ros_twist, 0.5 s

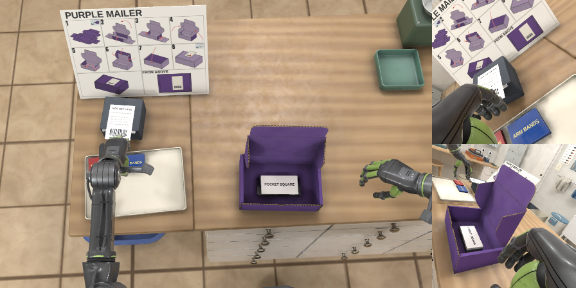R 423 -173 1073, -2 35 -94, 72 65 23, 32, tips 15 24 124, 21 70 125, 4 70 125, -13 71 122, -27 73 110. L 576 492 993, 3 -1 -100, -100 -1 -3, 63, tips 15 -8 124, 21 -86 125, 4 -86 125, -12 -87 122, -28 -88 109. Base. Camera 97 266 2286, 37 -3 -93, -7 -100 0

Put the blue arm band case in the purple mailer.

right_twist: {linear: {x: -0.003, y: -0.001, z: 0.001}, angular: {x: 0.00, y: 0.00, z: 0.00}}
right_gripper: {position: 0.032}
right_thumb: {thumb_x: 0.000, thumb_y: 0.000, thumb_z: 0.000}
right_index: {index_x: 0.000, index_y: 0.000, index_z: 0.000}
right_middle: {middle_x: 0.000, middle_y: 0.000, middle_z: 0.000}
right_ring: {ring_x: 0.000, ring_y: 0.000, ring_z: 0.000}
right_little: {little_x: 0.000, little_y: 0.000, little_z: 0.000}
left_twist: {linear: {x: 0.011, y: -0.021, z: -0.116}, angular: {x: 0.00, y: 0.00, z: 0.00}}
left_gripper: {position: 0.064}
left_thumb: {thumb_x: 0.000, thumb_y: 0.000, thumb_z: 0.000}
left_index: {index_x: 0.000, index_y: 0.000, index_z: 0.000}
left_middle: {middle_x: 0.000, middle_y: 0.000, middle_z: 0.000}
left_ring: {ring_x: 0.000, ring_y: 0.000, ring_z: 0.000}
left_little: {little_x: 0.000, little_y: 0.000, little_z: 0.000}
cmd_vel: {linear: {x: -0.001, y: 0.000}, angular: {z: 0.001}}
